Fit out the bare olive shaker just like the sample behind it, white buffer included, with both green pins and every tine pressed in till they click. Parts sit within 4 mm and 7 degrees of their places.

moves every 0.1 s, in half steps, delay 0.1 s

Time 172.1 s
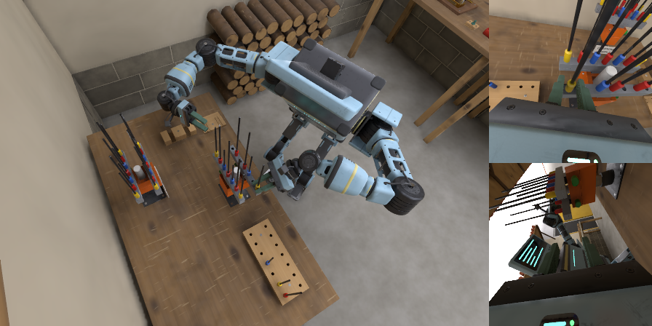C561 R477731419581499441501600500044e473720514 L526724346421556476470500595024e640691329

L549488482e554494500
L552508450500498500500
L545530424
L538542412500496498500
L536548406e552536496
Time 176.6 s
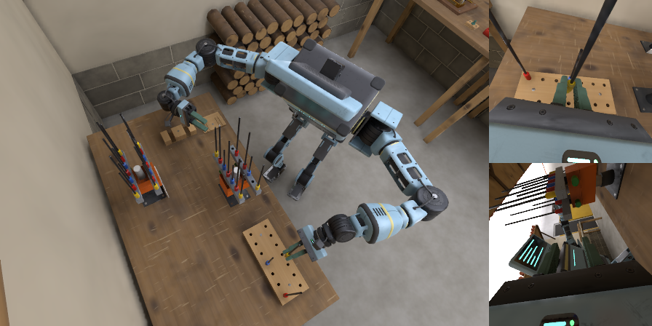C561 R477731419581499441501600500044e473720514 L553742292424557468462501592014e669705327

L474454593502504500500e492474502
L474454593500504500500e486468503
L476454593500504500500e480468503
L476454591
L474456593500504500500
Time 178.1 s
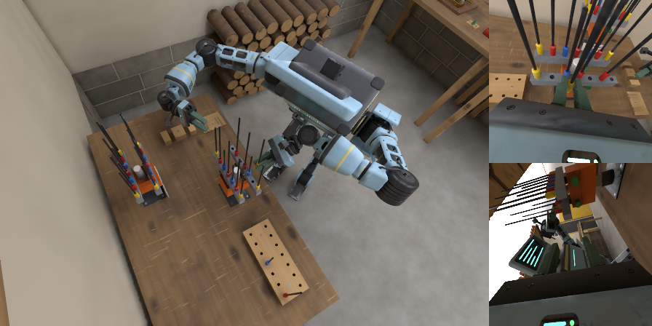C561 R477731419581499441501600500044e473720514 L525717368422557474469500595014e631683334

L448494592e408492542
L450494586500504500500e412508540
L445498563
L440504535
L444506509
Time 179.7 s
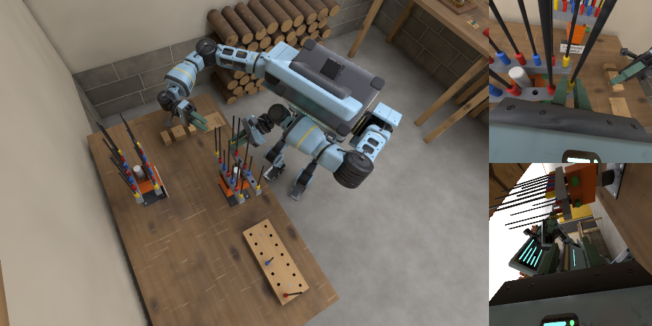C561 R477731419581499441501600500044e473720514 L503721388422557475470501596014e601686348

L500528500
L500532502498500500500e496506500
L498534502496500498500e492504504
L498532500e492508502
L498528500
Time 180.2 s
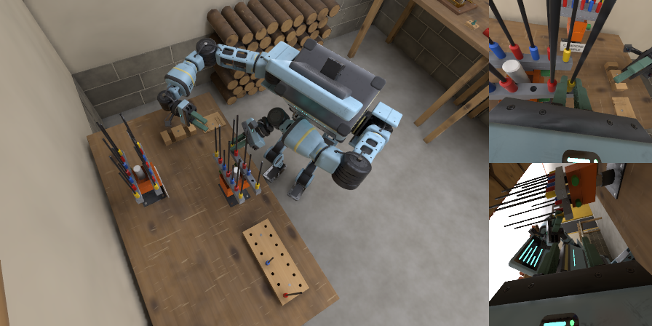C561 R477731419581499441501600499044e473720514 L502725389420555474470502596014e600687348

L500514498504500494500
L500502498506500496500
L500498498
hold
hold
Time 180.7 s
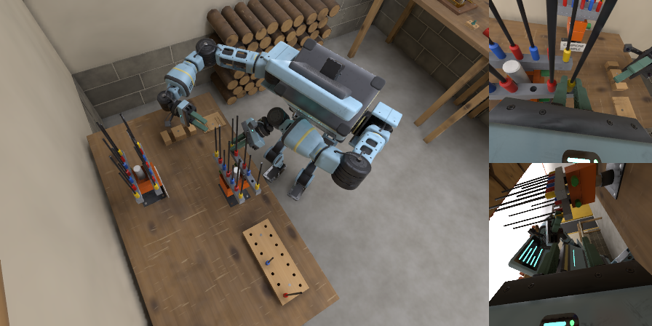C561 R477731419581499441501600500044e473720514 L502725388421556475471501596014e600687348

hold
L500500500502500500510
hold
hold
hold
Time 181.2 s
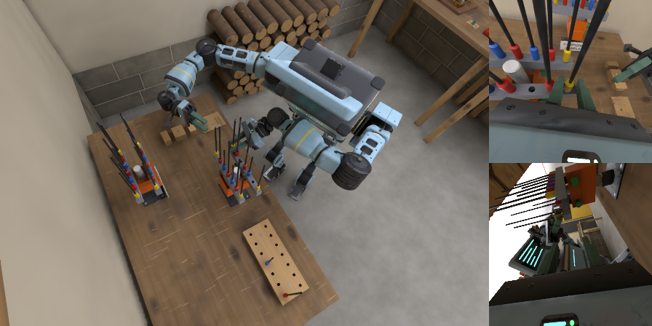C561 R477731419581499441501600500044e473720514 L502725388421557476471501596024e600688348

L504498500
L520486505
L538474506
L555476485
L564484459500498500500e564488463
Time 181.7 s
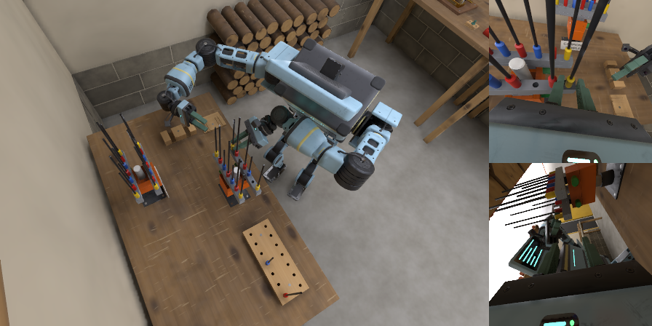C561 R477731419581499441501600500044e473720514 L507722389421557476471500596024e603686346

L567496433e580498454
L564504417500498500503e590512450
L564510411500498500500e596520452
L564512409e600526457
L564510409500498498500e603526465
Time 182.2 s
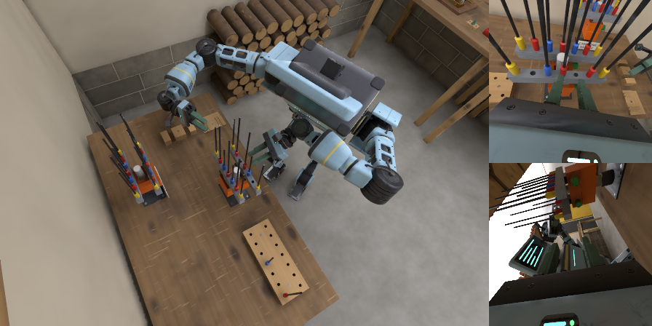C561 R477731419581499441501600499044e473720514 L526721369421556474469500595027e630688332

L564510409500496498500e603526473
L560510409e601526481
L558514409500498500500e602530487
L552520406500498500500e592534494
L546528404500496500500e582534498
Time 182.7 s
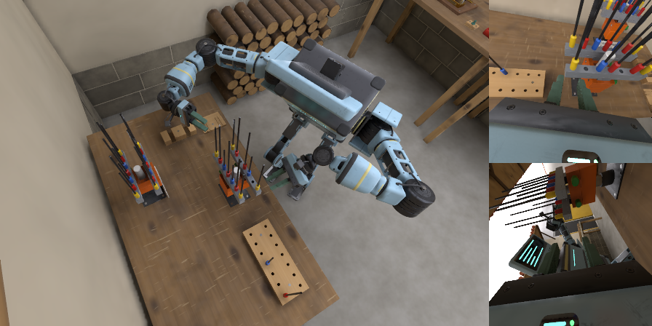C561 R477731419581499441501600499044e473720514 L541724347422557473467500594027e652694327

L540534402
L534536402500498500500
L530540401500498500500
L528542401500496500500
L528542401e530520507
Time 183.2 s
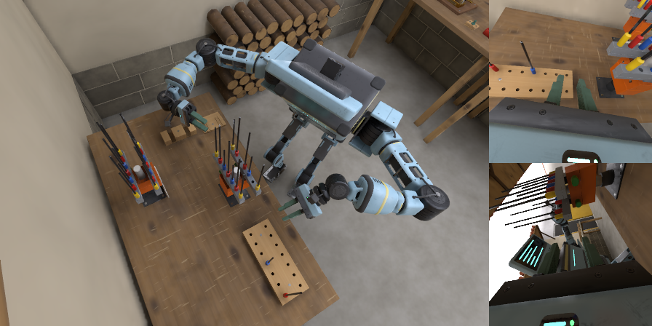C561 R477731419581499441501600500044e473720514 L551733321423557471465500594027e670704328

L528540403500498500500e522514503
L528540401500498500500e518516503
L528542401500496500500e506516500
L528540401e504516500
L528540403500498500500e498516498
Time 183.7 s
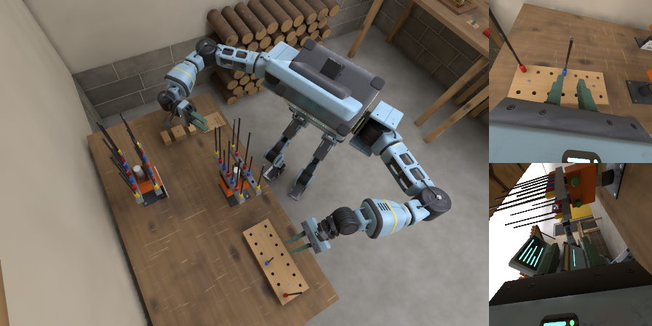C561 R477731419581499441501600500044e473720514 L558744294424557469463500593027e675709328

L530542401500496500500
L526542403
L516542413
L503542426498498500500
L486538451
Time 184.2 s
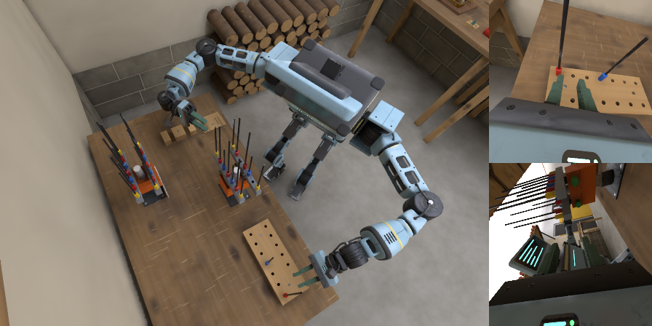C561 R477731419581499441501600500044e473720514 L565755268424557468461500592027e671715327

L475530475
L480516491
L492506496
hold
hold
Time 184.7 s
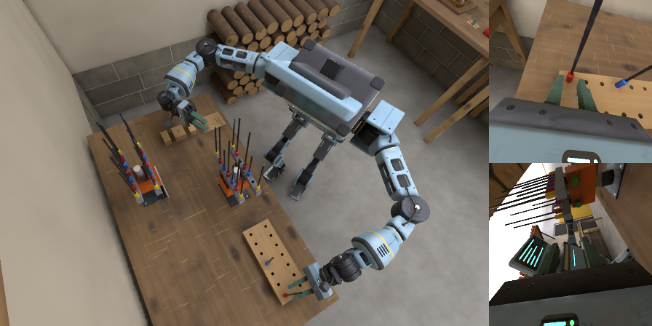C561 R477731419581499441501600500044e473720514 L561762261424556467460500592027e663720325

L486510495
L473520489
L467526487
L473522487
L484514493
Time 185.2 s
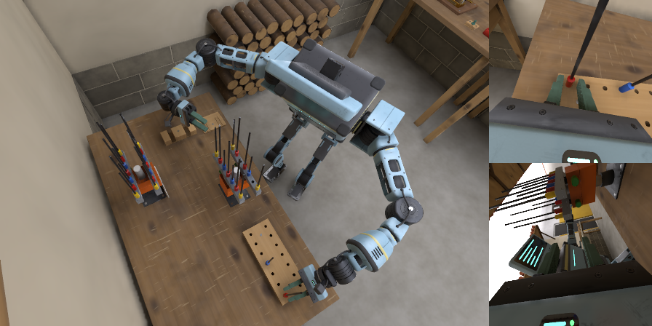C561 R477731419581499441501600500044e473720514 L556765259424557467460500592027e658722325

hold
hold
L500500500500500500473
hold
hold
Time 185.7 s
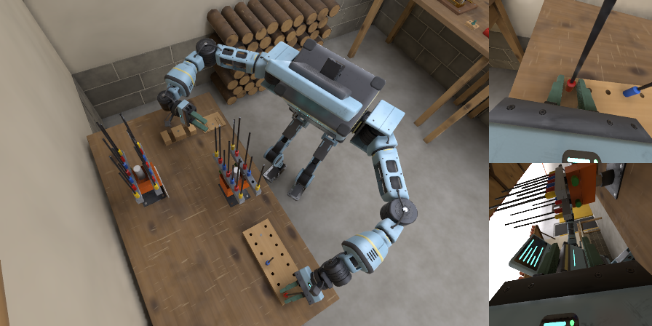C561 R477731419581499441501600500044e473720514 L554767258424556467460500592015e655724325

hold
L500496500
L500476500
L500456500
L500440508
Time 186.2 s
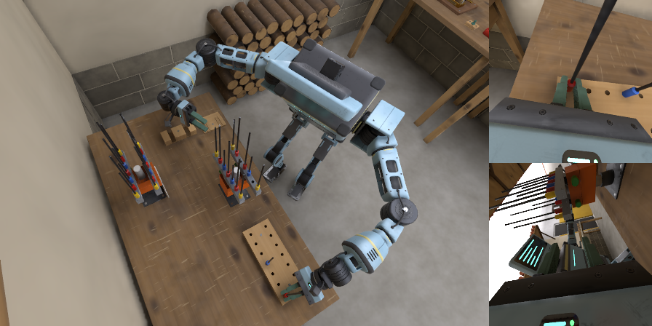C561 R477731419581499441501600500044e473720514 L554765258424557467460500592014e655723325

L497438522
L492444550e526450503
L486454579500502500500
L484456593500504500500
L484460597
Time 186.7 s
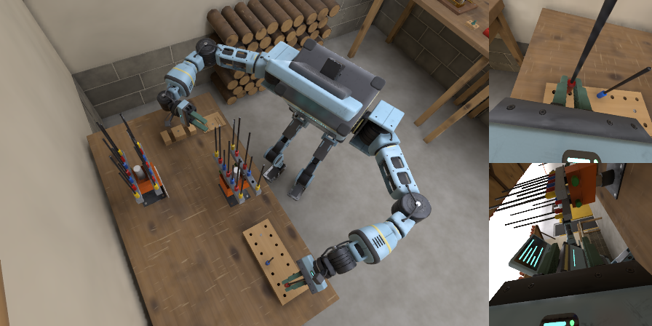C561 R477731419581499441501600499044e473720514 L553750268424556467460501592014e660712325

L484460597502502500500
L484460597502502500500
L484458595502504500500e508474506
L484458595e504470506
L484460597
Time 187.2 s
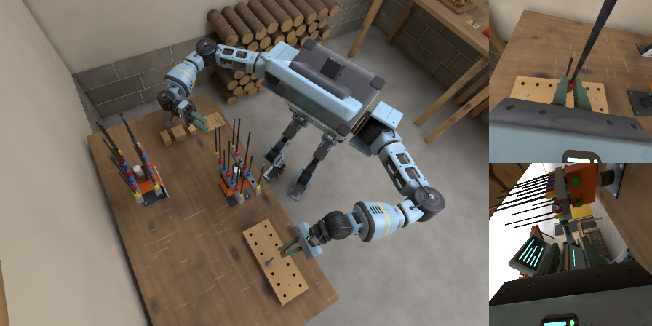C561 R477731419581499442501600500044e473720514 L548738297423556470463500593014e666702327

L482460597500502500500
L482460595500504500500
L484458595
L484458595e474464505
L482460595500502498500
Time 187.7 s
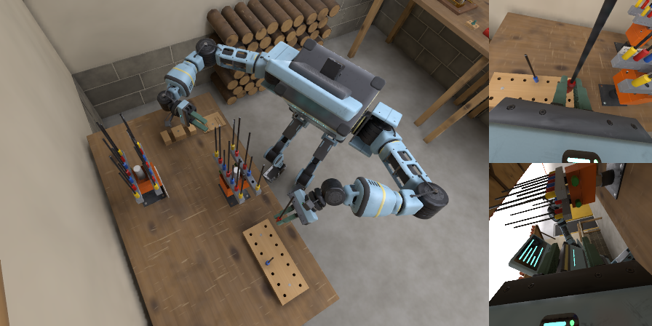C561 R477731419581499441501600500044e473720514 L544727323423556471465500594014e662695328

L476464595500504498500
L470468595502506500500
L462472594502506500500e432484503
L454478586500506500500e424484505
L445490563500504500500
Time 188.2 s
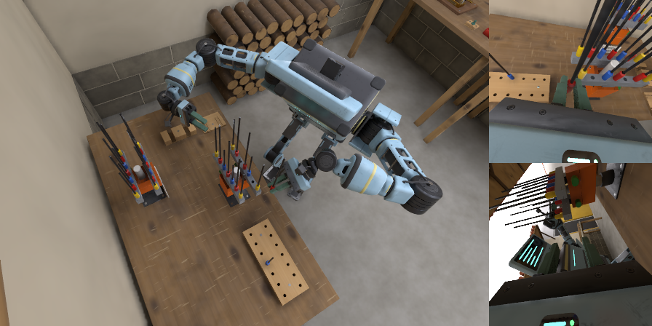C561 R477731419581499441501600499044e473720514 L536718348422557474468500595014e646688329

L439496533500504500500
L444504509
L456506494
L476504491
L492502496
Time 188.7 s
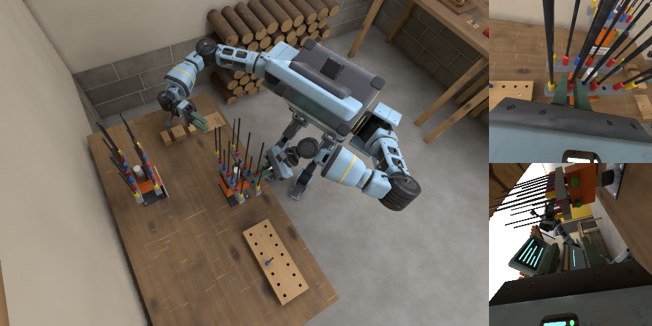C561 R477731419581499441501600500044e473720514 L523718354422558476471500596014e634688331

hold
hold
L500504498
L500510498500500502500
L500516498
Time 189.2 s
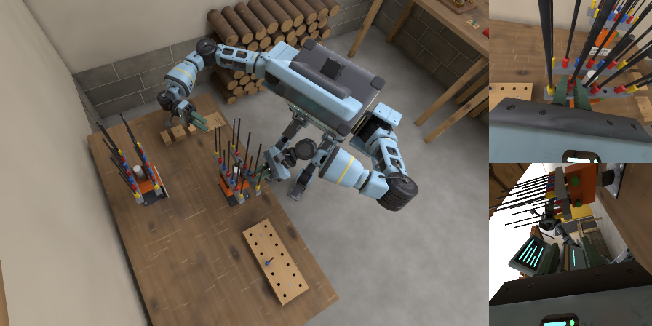C561 R477731419581499441501600500044e473720514 L522719353421557476471500596014e634689331

L500520500e500506498
L500524500e500506498
L500526502e498514496
L500530500502500502500e500518494
L500530498504500502500
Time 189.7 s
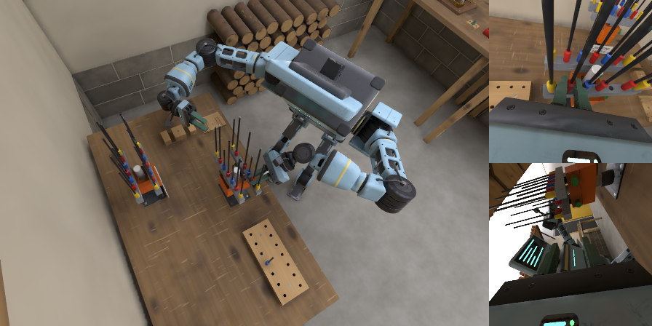C561 R477731419581499441501600500044e473720514 L522724353421556476470500596014e633691330

L500528502
hold
L498512504
L498500504500500494500
L496498504
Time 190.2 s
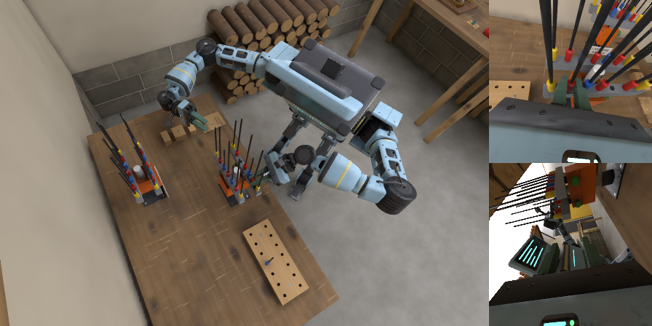C561 R477731419581499441501600500044e473720514 L522725353420555476470499595014e634692330

hold
hold
L500500502
L500500502502502500510
hold
L500500498500500500500
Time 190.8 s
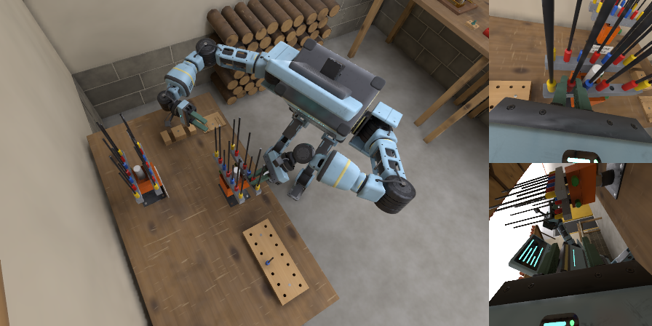C561 R477731419581499441501600500044e473720514 L522725353421556476471499596020e633692330

L500500498
L502498500
L518486505
L536476506
L549472488500498500500e552484498
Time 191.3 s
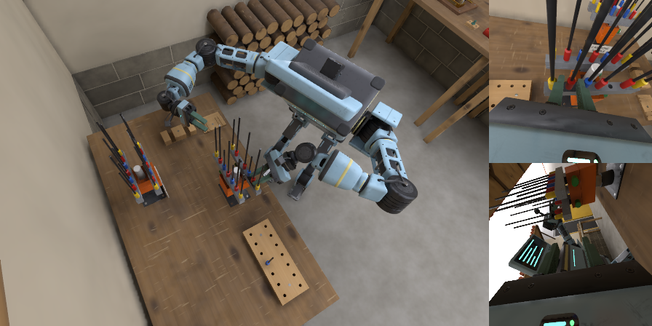C561 R477731419581499441501600500044e473720514 L526722354421556476471499596024e637691330

L556478463500496500504e566490497
L555490433500494500500e576508493
L548508416500494498500e574522491
L538528410500494498500e562532491
L532544412500496500500e550538494
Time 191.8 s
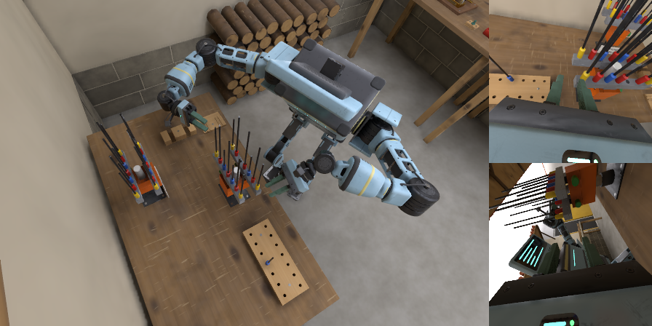C561 R477731419581499441501600499044e473720514 L538720339422557473467500594028e652692328

L526556417500496500500e544540494
L522562419500496500500e538542494
L520564421500496500500e532536497
L520564419
L520564421498496500500
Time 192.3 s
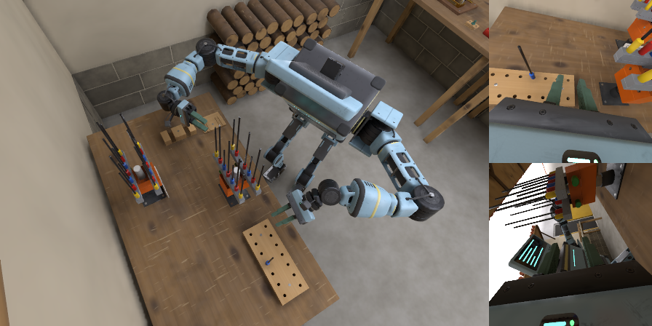C561 R477731419581499441501600500044e473720514 L545736317423557470464499593028e663702327

L520562421
L520564421500496500500
L518564421
L509560432500496500500e490520496
L495552444e478512495
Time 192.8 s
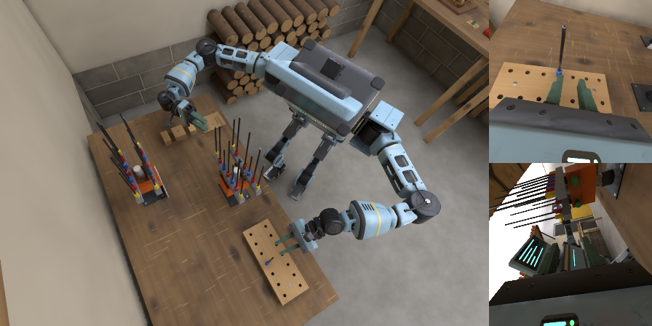C561 R477731419581499441501600500044e473720514 L550755294424557468461500592028e666712326

L482542463
L475532479
L482516493
L492504498
hold
